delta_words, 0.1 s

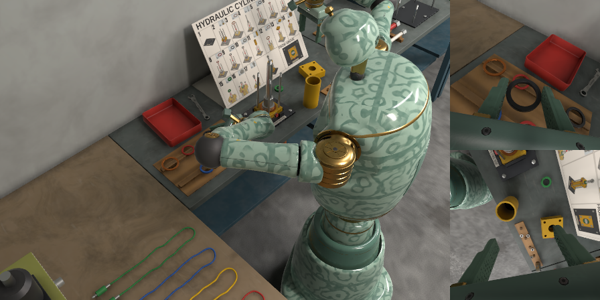R 276 973 1475, -1 100 0, -55 0 84, 80. L -91 1135 1132, -80 50 33, 38 0 92, 48. Base. Camera 1271, -3 73 68, 100 4 0

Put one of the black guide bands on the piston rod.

R right 0 L right 34 up 33 away 41 cw 12 close 10 B500500500
